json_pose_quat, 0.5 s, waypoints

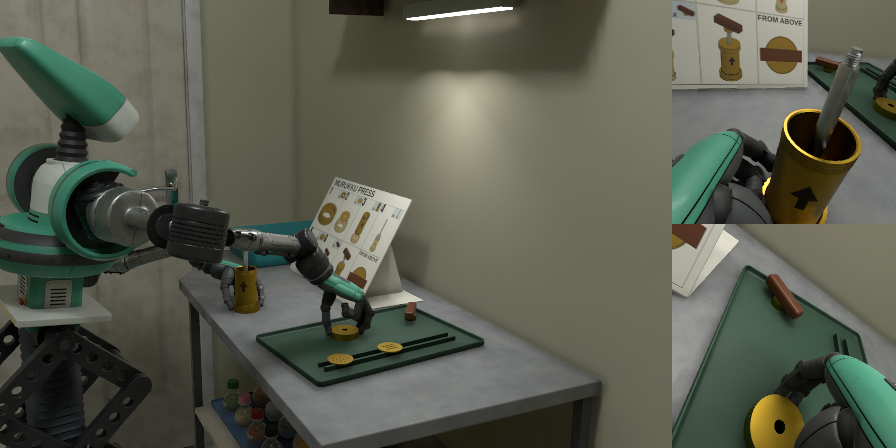R 497 -387 873, 0 0 -100, 94 -34 0, 53, tips 15 13 125, 24 81 126, 7 82 125, -9 40 60, -21 40 54. L 414 -90 864, -15 -71 -68, -98 21 0, 39, tips 14 -9 124, 15 -82 125, 6 -45 63, -10 -43 56, -22 -42 51. Base. Camera -368 -1594 1424, 56 80 -21, 82 -57 0
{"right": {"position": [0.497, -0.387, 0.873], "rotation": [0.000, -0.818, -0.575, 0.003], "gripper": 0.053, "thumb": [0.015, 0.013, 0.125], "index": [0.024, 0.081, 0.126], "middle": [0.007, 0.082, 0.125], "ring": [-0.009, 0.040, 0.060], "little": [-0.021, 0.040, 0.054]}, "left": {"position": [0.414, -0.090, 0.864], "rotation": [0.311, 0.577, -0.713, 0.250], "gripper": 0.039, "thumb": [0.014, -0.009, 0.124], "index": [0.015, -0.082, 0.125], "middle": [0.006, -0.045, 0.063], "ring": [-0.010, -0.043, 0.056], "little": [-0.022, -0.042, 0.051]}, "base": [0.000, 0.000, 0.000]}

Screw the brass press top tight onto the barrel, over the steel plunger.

{"right": {"position": [0.487, -0.349, 0.922], "rotation": [-0.001, -0.759, -0.651, -0.002], "gripper": 0.039, "thumb": [0.017, 0.042, 0.119], "index": [0.023, 0.065, 0.123], "middle": [0.006, 0.066, 0.122], "ring": [-0.009, 0.041, 0.057], "little": [-0.021, 0.041, 0.052]}, "left": {"rotation": [0.306, 0.578, -0.713, 0.252], "gripper": 0.024, "thumb": [0.014, -0.033, 0.121], "index": [0.017, -0.058, 0.121]}}
